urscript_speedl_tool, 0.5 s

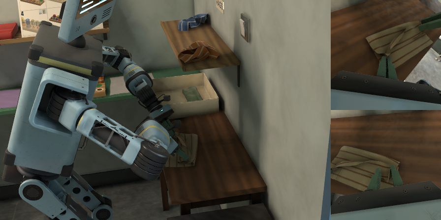R -2 956 1491, 58 77 27, 42 0 -91, 28. L -40 966 1687, 52 70 -49, -70 1 -72, 2. Base. Camera 994, -3 45 89, 100 8 0

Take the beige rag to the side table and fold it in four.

speedl(in_tool([-0.002, 0.003, -0.018, -0.02, -0.05, 0.03]), a=5) # right
rq_move(179) # right
speedl(in_tool([0.000, 0.000, 0.000, 0.00, 0.00, 0.00]), a=5) # left
rq_move(246) # left
set_base([0.000, 0.000, 0.000])
